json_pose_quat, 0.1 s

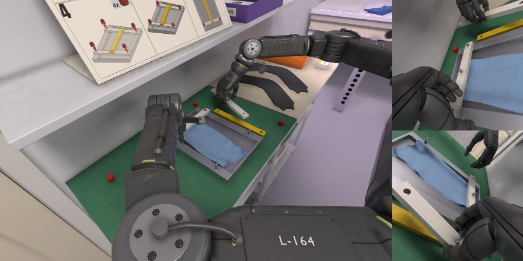R 571 -127 66, 1 -1 -100, 27 96 -1, 20, tips 13 21 104, 18 54 105, 3 54 105, -11 52 102, -23 50 91. L 577 132 83, 0 0 -100, -65 76 0, 38, tips 12 -14 105, 18 -65 106, 3 -65 105, -10 -65 102, -24 -67 92. Base. Camera 234 429 522, 50 -53 -69, -76 -65 -6
{"right": {"position": [0.571, -0.127, 0.066], "rotation": [0.006, 0.135, 0.991, -0.004], "gripper": 0.020, "thumb": [0.013, 0.021, 0.104], "index": [0.018, 0.054, 0.105], "middle": [0.003, 0.054, 0.105], "ring": [-0.011, 0.052, 0.102], "little": [-0.023, 0.050, 0.091]}, "left": {"position": [0.577, 0.132, 0.083], "rotation": [0.001, 0.344, -0.939, -0.001], "gripper": 0.038, "thumb": [0.012, -0.014, 0.105], "index": [0.018, -0.065, 0.106], "middle": [0.003, -0.065, 0.105], "ring": [-0.010, -0.065, 0.102], "little": [-0.024, -0.067, 0.092]}, "base": [0.000, 0.000, 0.000]}

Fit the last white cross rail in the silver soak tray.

{"right": {"position": [0.541, -0.090, 0.074], "rotation": [0.003, 0.268, 0.963, -0.001], "gripper": 0.005, "thumb": [0.012, 0.031, 0.102], "index": [0.018, 0.049, 0.104], "middle": [0.003, 0.052, 0.104], "ring": [-0.011, 0.050, 0.102]}, "left": {"thumb": [0.013, -0.014, 0.105], "middle": [0.003, -0.064, 0.105]}, "base": [0.000, 0.000, -0.001]}
